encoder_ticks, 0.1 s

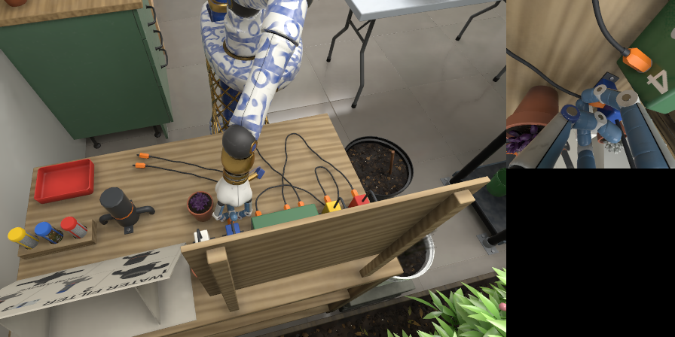R joints -10 55 -38 88 45 31 -46, 635 -184 48, 28 -20 -94, 96 3 27, 19, tips 0 29 101, 8 -9 136, -7 -9 136. Torso joints 538. Base. Camera 956 -206 818, -51 13 -85, 25 97 0
1934,2677,1616,3053,2560,2405,1525,19,0,29,101,8,-9,136,-7,-9,136,538,0,0,2048

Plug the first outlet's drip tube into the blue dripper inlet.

1940,2692,1616,3023,2561,2414,1536,6,0,28,102,-6,-1,132,6,-2,132,538,0,0,2048
